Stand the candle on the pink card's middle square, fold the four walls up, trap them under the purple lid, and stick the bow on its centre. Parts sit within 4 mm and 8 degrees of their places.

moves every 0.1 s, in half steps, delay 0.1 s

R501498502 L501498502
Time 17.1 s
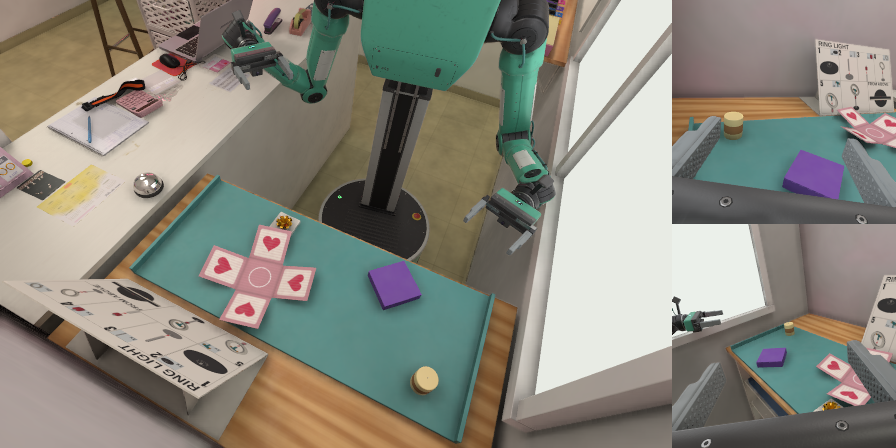C555 R464638461550507414414498450110e489701550 L598670366426507433433503574110e663700486

B505500495
B517499483
B532497467
B545496453
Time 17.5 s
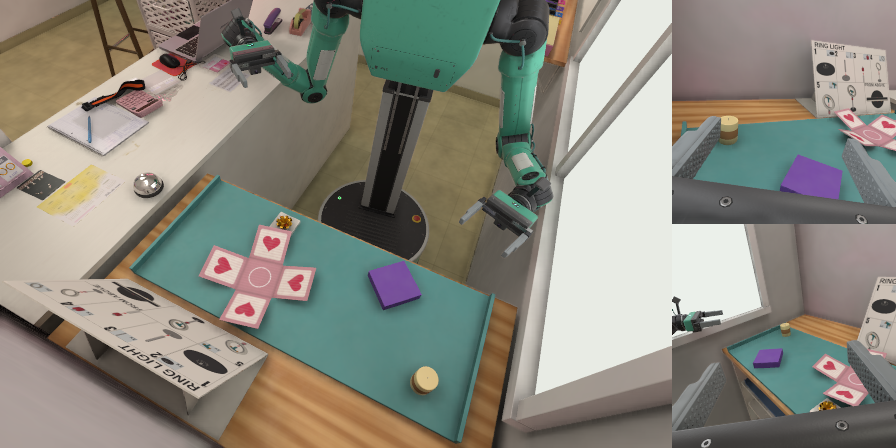C555 R462638462547507412412498453110e488701549 L592669362424506436436503576110e661700481

B553495445
B556495442
B553495446
B544496454
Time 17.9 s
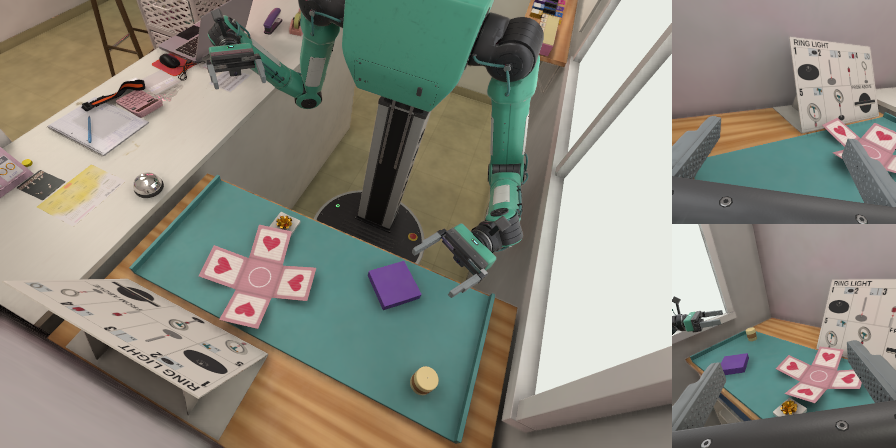C555 R444638457532507406405498467110e485701541 L556670338414507449449503586110e646700448

B531497467
B514499484
hold
hold
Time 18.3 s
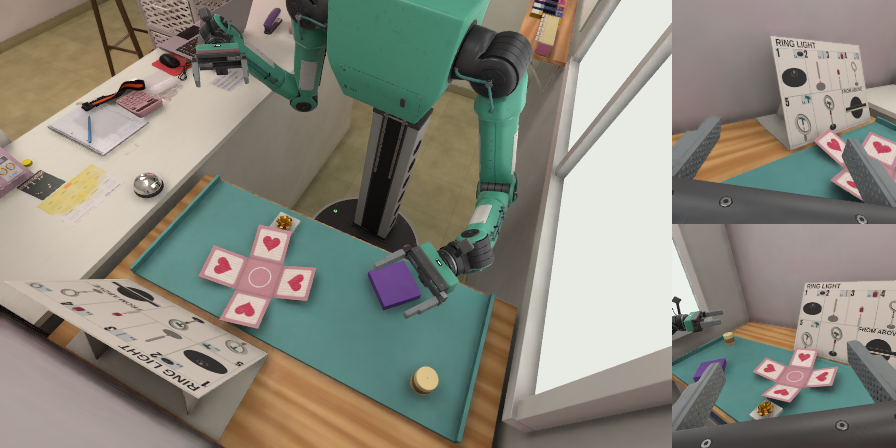C555 R434639457525507403403499475110e483701537 L537670329411507456456503590110e633700428

hold
R497502495
hold
hold
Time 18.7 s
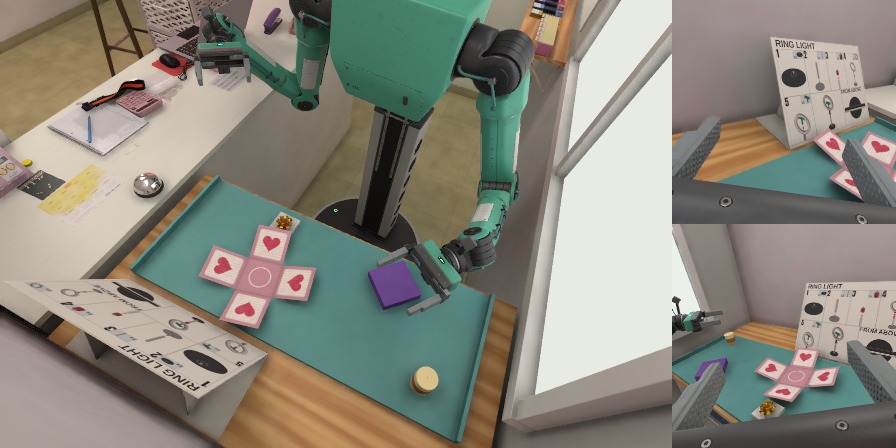C555 R435638458525507403403498475110e483701537 L538670330411507456456503590110e634700429

hold
hold
hold
R504514485504498502495 L508510490504498495500
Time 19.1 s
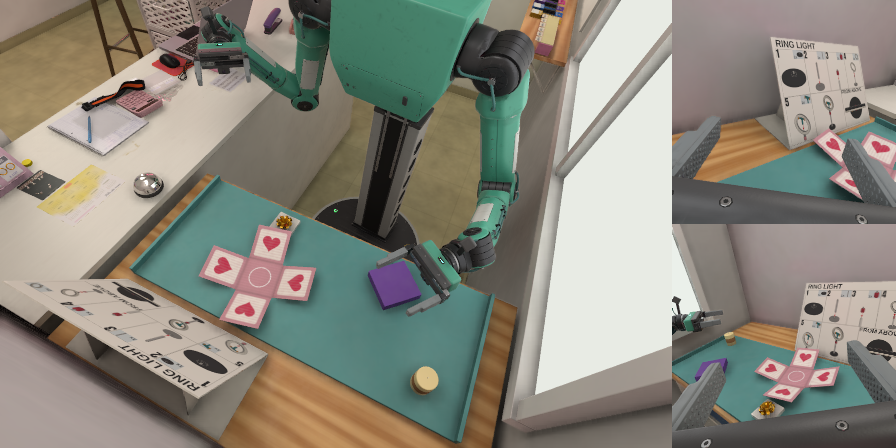C555 R436638458525507403403498475110e483701537 L538669330411507456456503590110e634700429

R506530467508496504484 L517520476509494489494
R508548445513494505500 L527532459513490481500
R512562430517492507489 L536544450517486476496
R514570422520492508500 L540548445520486473500
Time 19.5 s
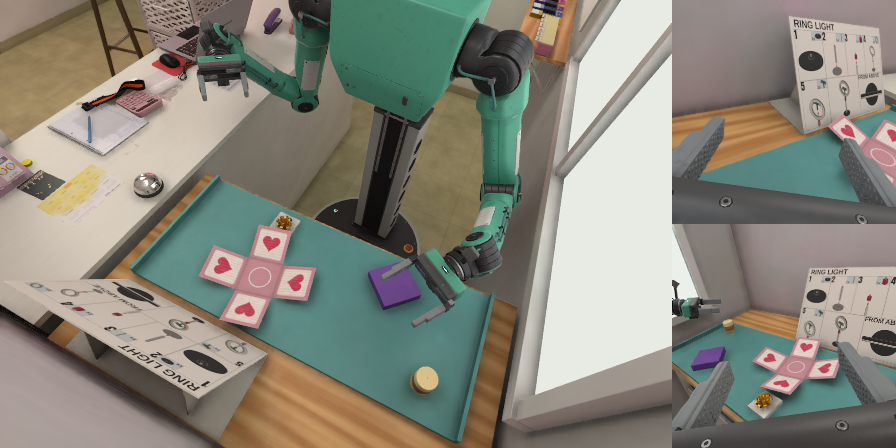C555 R437646449528514405404497471084e482701536 L542675324414519452451501587100e634699425

R514572422521492509490 L541548444522486472495
R513574420521490509500 L543548446522486472500
R512572423521490509489e470504467 L541548447520484473496
R512572423521490509500e470504460 L543548446521484471500e488490452
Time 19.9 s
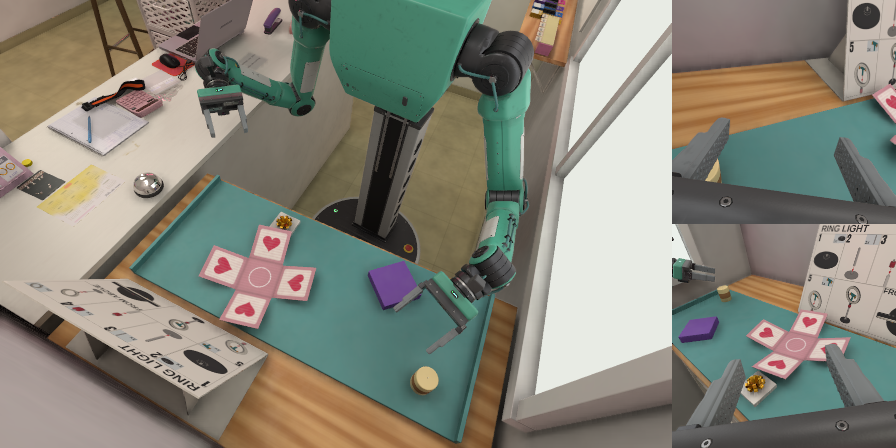C555 R439662432533530411407496464063e477702531 L551686312426543449442498582091e635697416

R514572422521492509489 L543546446521486471496e462500456
R513574420521492509500 L542546449521486471500e440508459
R511572422521490509489 L539544451520486473500e430510463
R512570423521490509500 L531534461515488480500e438506470
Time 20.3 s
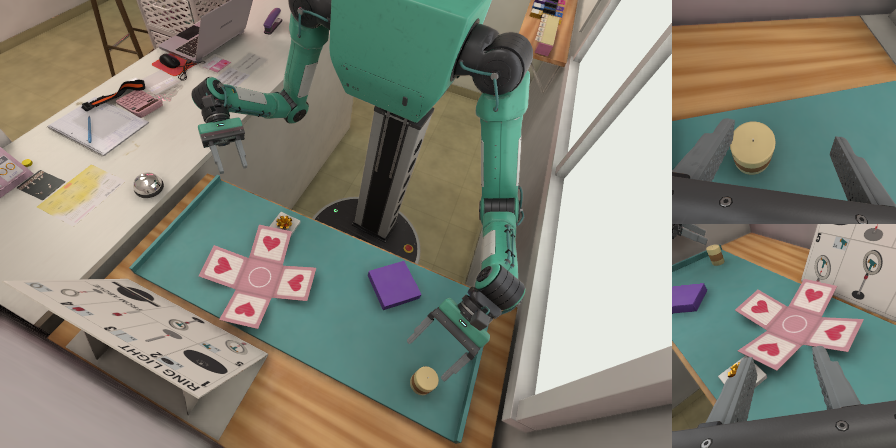C555 R442678414536546419410496457041e471703522 L560696300443565450433499575087e628697407

R512570423521492509490 L523524474511492485500e449504480
R512570423520492508500 L514512488506496491500e469502487
R512570423520490508489 L506502498502498496497
R512570423521490509500 L501496502500500500497
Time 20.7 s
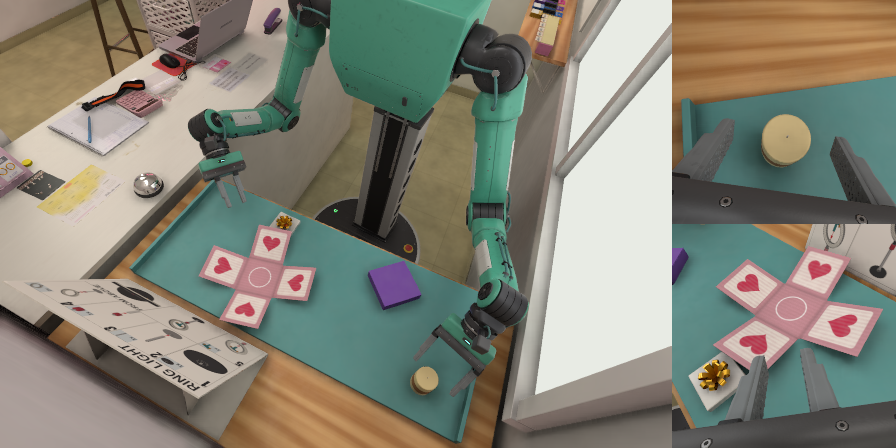C555 R444694398538560430413498451020e465703510 L564701294451573452430500571087e618698403

R512568426521492509495 L500496503
R509554440515494507500e488492438
R506536459511496505500e497496453
R505516482
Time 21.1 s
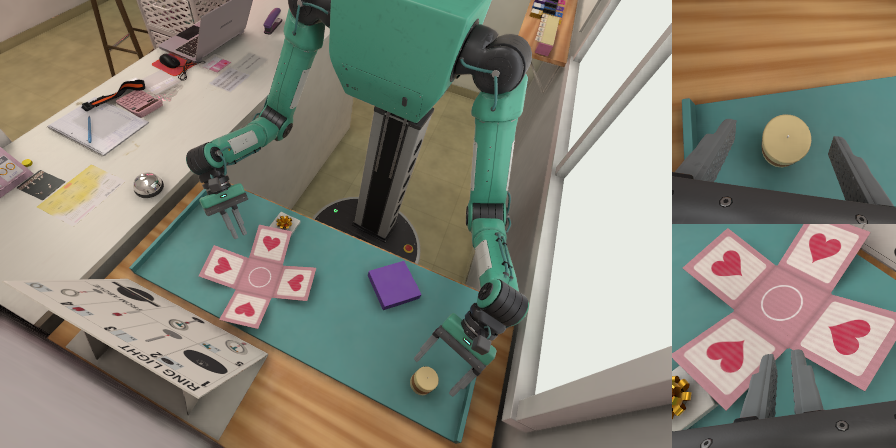C555 R446708383538571441416500446014e460701497 L564701294451573452430500571084e618698403

hold
R500498503
hold
hold
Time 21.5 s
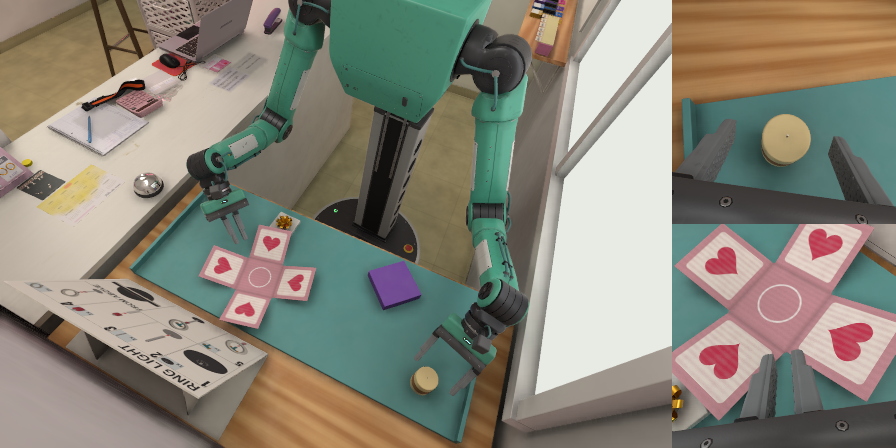C555 R446709382538572442416500446014e460701494 L564701295451573452430500571084e618698403

hold
hold
R500496503 L498496504
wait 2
L501498502
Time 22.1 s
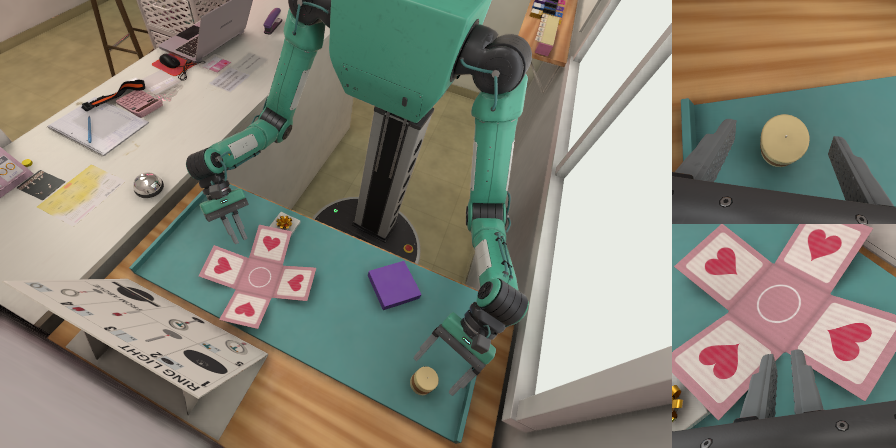C555 R446709382538572442416500446014e460701494 L564701295451573452430500571084e618698403

hold
L497510500500500497492
L488532496504500495500
L483548493505500494491
L483556490
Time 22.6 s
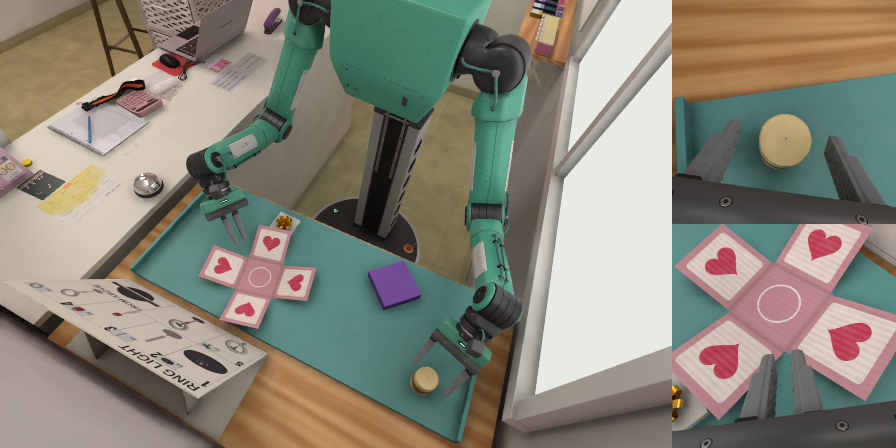C555 R446709382538572442416500446014e460701494 L562705294453575454430500571068e617698402

L486544490500500497495
L492522496
L497504500
hold
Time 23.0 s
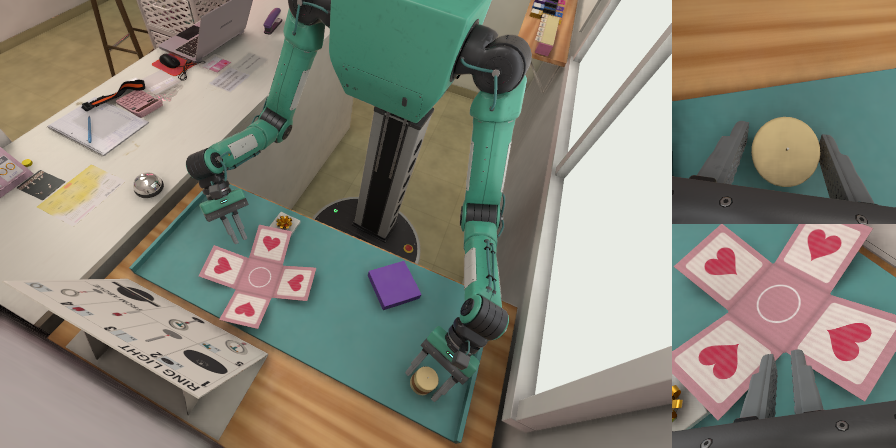C555 R446709382538572442416500446014e460701494 L560713292454576455430500571063e614698402

hold
L500498500500500500483
hold
hold
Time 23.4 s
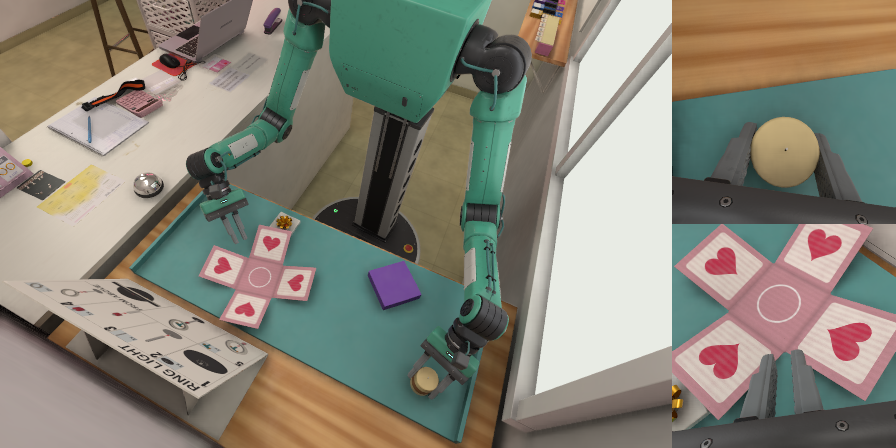C555 R446709382538572442416500446014e460701494 L560713291454576455430500571049e613698402

hold
L500494503500500500495
L500476503
L496454505500502500500e504492485
L478436518500506500500e501490480
L454434535500512500500e490492482
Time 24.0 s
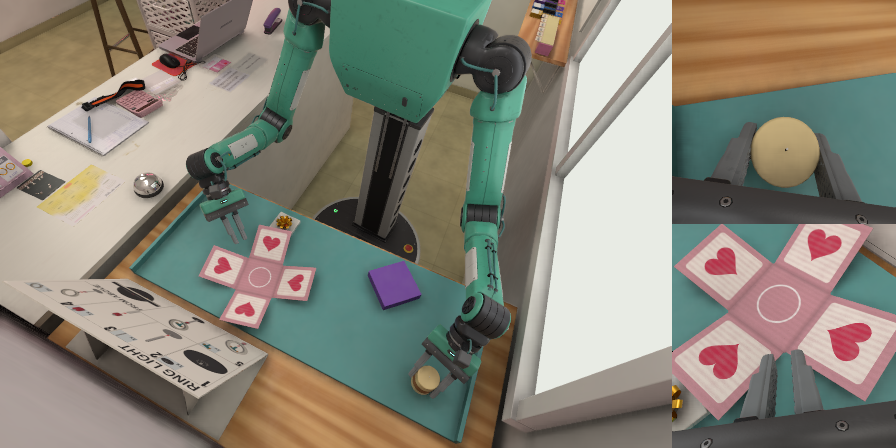C555 R446709382538572442416500446014e460701494 L559709292454577455430500572049e614697400

L428454551500520500500e480500492
L410480560500526500500e473504500
L404496565500528500500e470506506
L405498567501528502500e467506506
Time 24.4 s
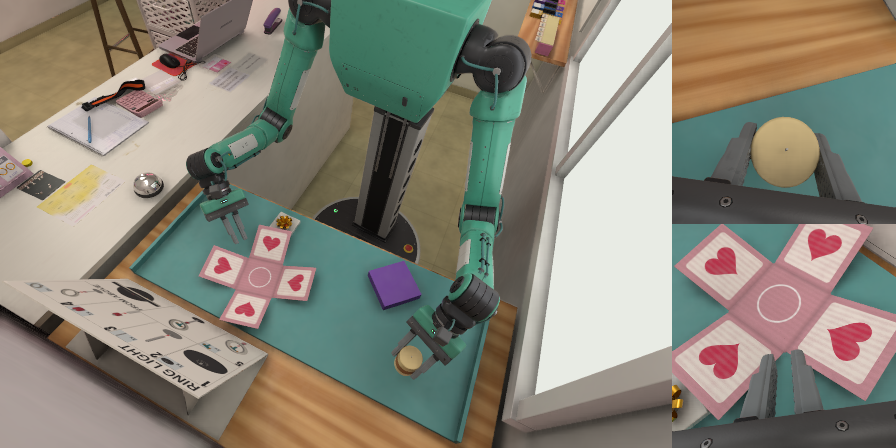C555 R446709382538572442416500446014e460701494 L545700301449577461440501580049e610697399

L407498565501528502500e466506504
L407498565500528500500e463504504
L405498567500528500500e462502502
L406498568501528502500e461502500
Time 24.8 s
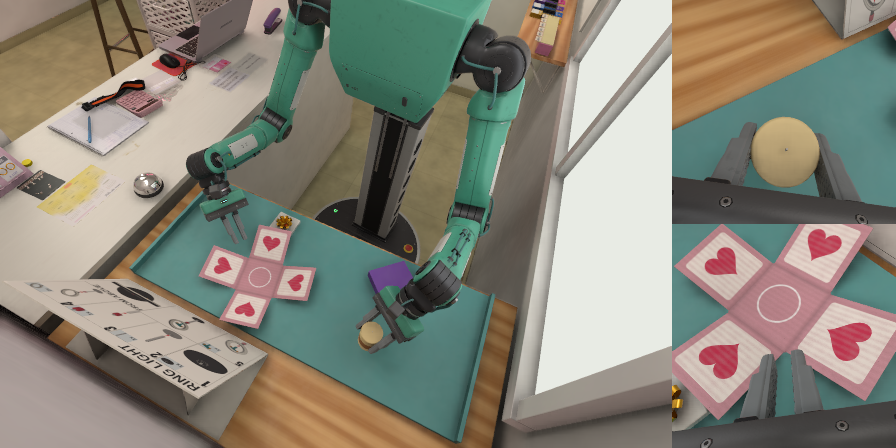C555 R446709382538572442416500446014e460701494 L525700315442577473458501591049e603698400

L408498567501528502500e457500498
L407498565500528500500e454498498
L408498564498528501500e453496496
L408500567500528500500e452494497
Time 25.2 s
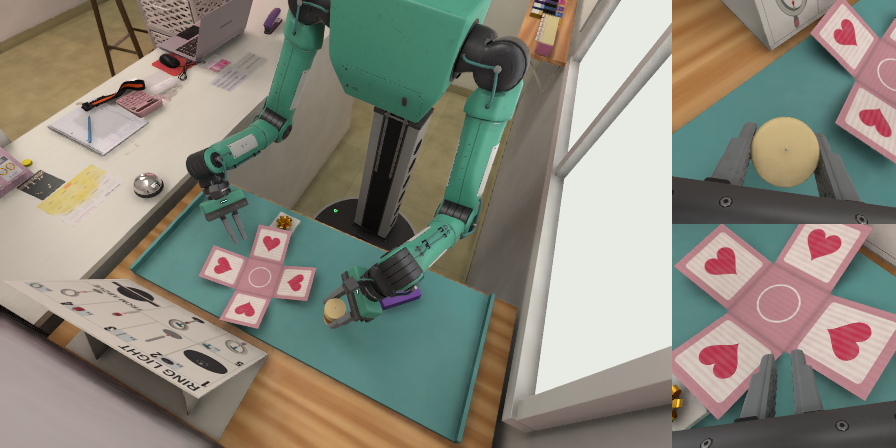C555 R446709382538572442416500446014e460701494 L504700329438577485477500597049e594698400

L408498567501528502500e446492496
L409498566500528500500e443490496
L409498566500526500500e443490496
L409498566501526502500
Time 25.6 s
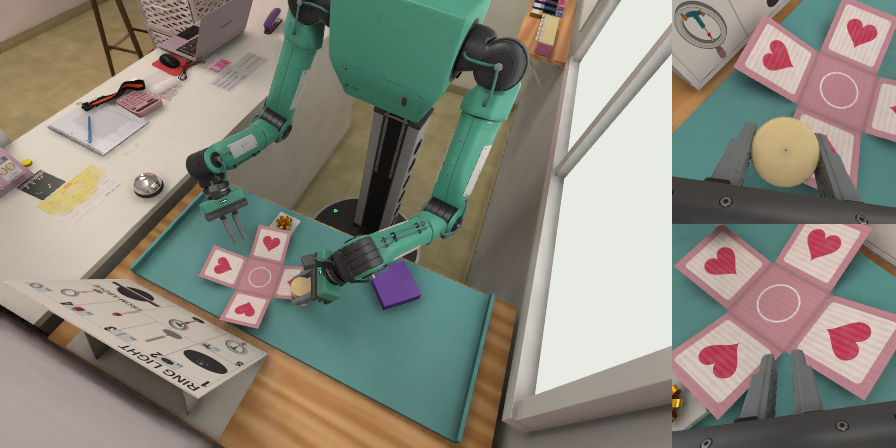C555 R446709382538572442416500446014e460701494 L484701343436577499498500600049e583697400

L411498565501528502500
L414500565500526500500
L424514558498522501500
L437528546498518501500
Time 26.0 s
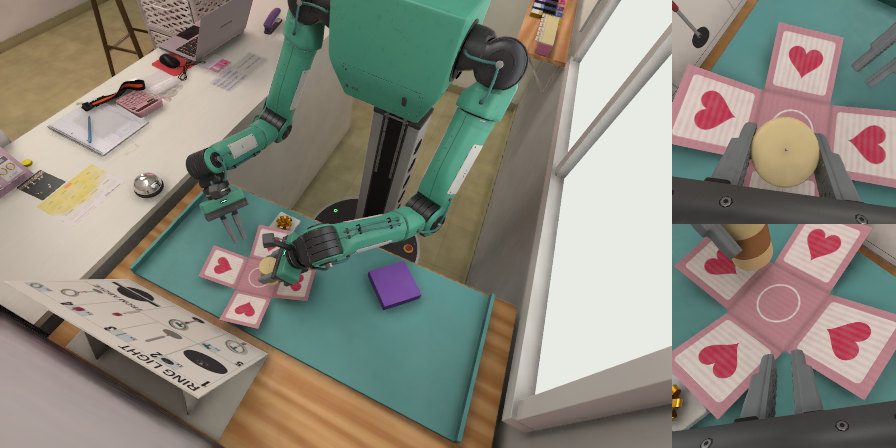C555 R445709382538572442416500446014e460701494 L464701357437577512518500598049e570694400

L465540527501512502500
L491542509
L504528502
hold
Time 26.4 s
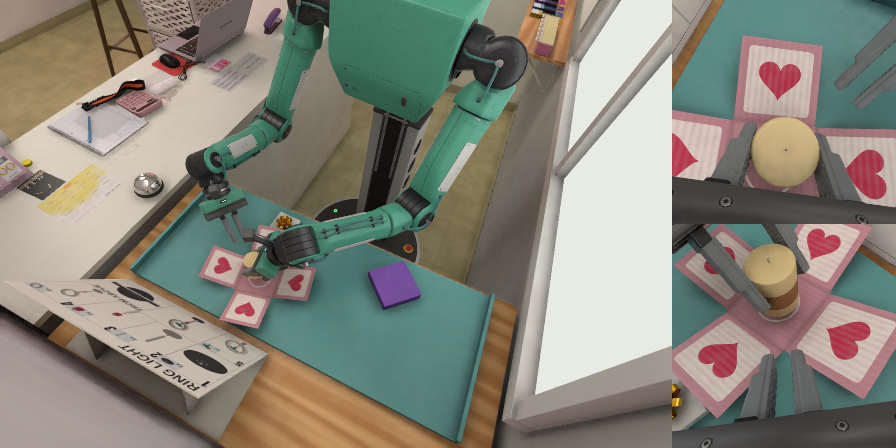C555 R445709382538572442416500446014e460701494 L455709363438577517527500596049e565693402

hold
hold
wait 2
L504498499
L506496498
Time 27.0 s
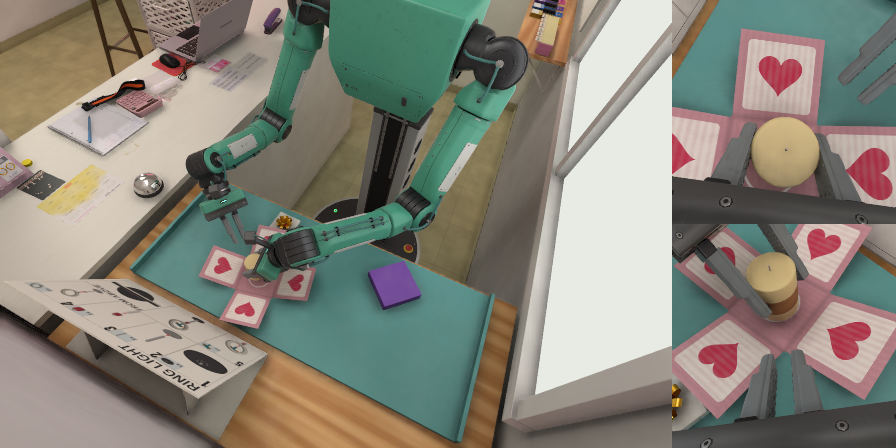C555 R445709382538572442416500446014e460701494 L455711363438577517527500596049e566693402

hold
hold
hold
L507504495
L513512491e510498490
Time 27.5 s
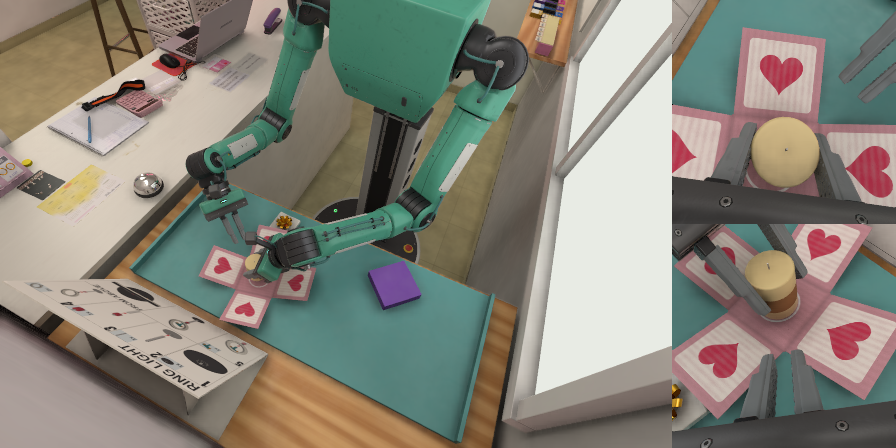C555 R445709382538572442416500446014e460701494 L456711362438577517527500596049e566693402

L511512492
L506508498
hold
L503500500500500500517
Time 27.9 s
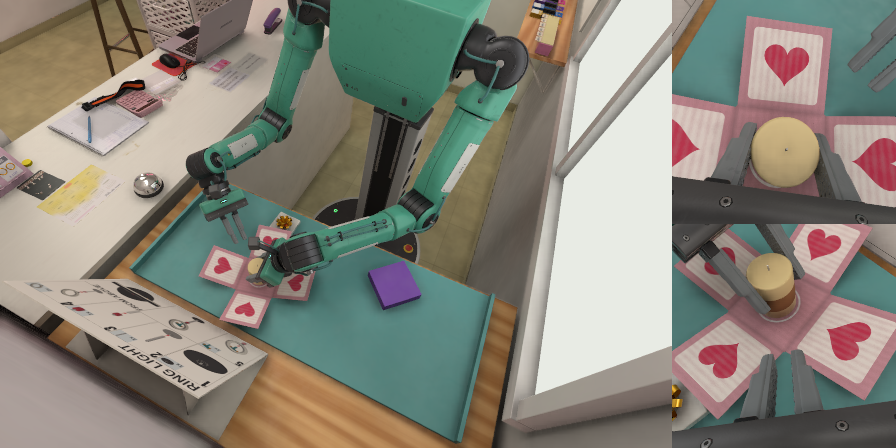C555 R445709382538572442416500446014e460701494 L457713361438577517527500596049e568693401

hold
hold
hold
L503494500498500501508
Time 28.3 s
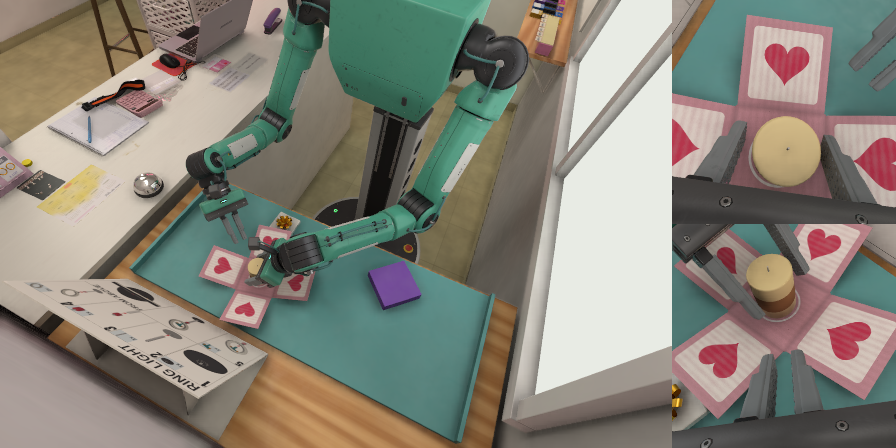C555 R445709382538572442416500446014e460701494 L457713361438577518527500596066e568694401

L506480501
L509462499
L513436494
L515422482502498499500
